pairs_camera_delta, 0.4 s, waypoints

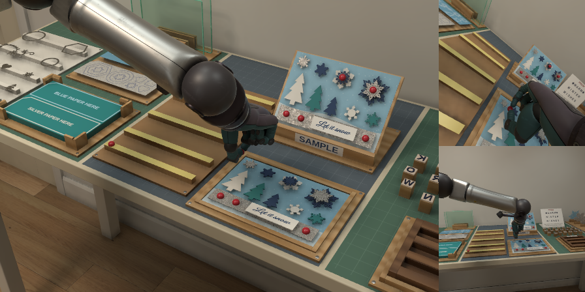R 43 16 1006, 4 78 62, 54 -54 65, 1, tips 18 34 106, 18 57 108, 7 45 62, -10 43 56, -22 42 51. Base. Camera 644, -2 -81 -58

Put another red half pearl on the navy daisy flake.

position x=+85 y=+31 z=-11 rotation rx=-0.3 ry=+0.2 rz=-0.2 grip=-1 thumb thumb_x=+0 thumb_y=+6 thumb_z=-3 index index_x=+1 index_y=-5 index_z=-3 middle middle_x=+0 middle_y=+0 middle_z=+0 ring ring_x=+0 ring_y=+0 ring_z=+0 little little_x=+1 little_y=-1 little_z=+0 | base forward=-1 left=+0 turn_left=+0.0
